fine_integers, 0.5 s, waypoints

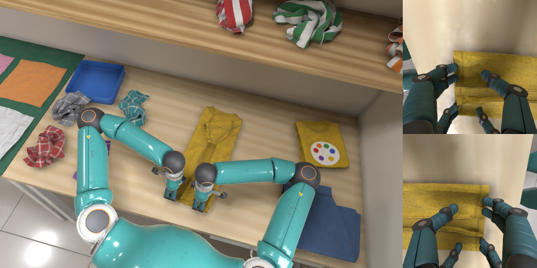R 338 -13 810, 1 0 -100, -100 1 -1, 43, tips 0 -31 146, 12 30 147, -12 30 147. L 343 96 812, 1 1 -100, 100 -3 1, 42, tips 0 30 145, 12 -29 146, -12 -29 146. Base. Camera -24 -62 1842, 52 11 -84, 30 -95 6
33845,-1278,81008,-21976,22304,-147,4326,0,-3053,14575,1152,2980,14685,-1152,2985,14667,34327,9557,81239,22559,21800,223,4152,0,2960,14519,1152,-2907,14624,-1151,-2897,14642,0,0,0

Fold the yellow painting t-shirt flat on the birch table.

33828,-1177,80453,-21972,22299,-140,4253,0,-3025,14575,1152,3031,14684,-1151,3004,14666,34234,9575,80681,22558,21790,217,4258,0,3080,14517,1151,-2952,14618,-1152,-2942,14636,6,-28,-2
